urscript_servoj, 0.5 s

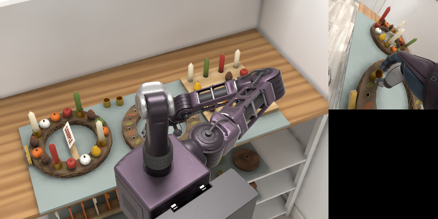R joints 97 82 -125 136 -126 36 -154, 357 -202 950, 0 0 -100, 75 66 0, 28, tips 13 18 105, 20 59 106, 5 58 105, -8 35 49, -19 35 45. Torso joints 721. Base. Camera -422 320 2074, 56 -41 -72, -60 -80 -1
servoj([1.6961, 1.4265, -2.1741, 2.3741, -2.2016, 0.6220, -2.6867])
rq_move(168)
set_thumb([0.013, 0.018, 0.105])
set_index([0.020, 0.059, 0.106])
set_middle([0.005, 0.058, 0.105])
set_ring([-0.008, 0.035, 0.049])
set_little([-0.019, 0.035, 0.045])
set_torso([0.721])
set_base([0.000, 0.000, 0.0000])

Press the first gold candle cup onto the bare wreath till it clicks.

servoj([1.6959, 1.4265, -2.1747, 2.3734, -2.2005, 0.6220, -2.6873])
rq_move(204)
set_thumb([0.013, 0.025, 0.105])
set_index([0.020, 0.053, 0.106])
set_middle([0.006, 0.054, 0.106])
set_ring([-0.008, 0.033, 0.055])
set_little([-0.018, 0.033, 0.051])
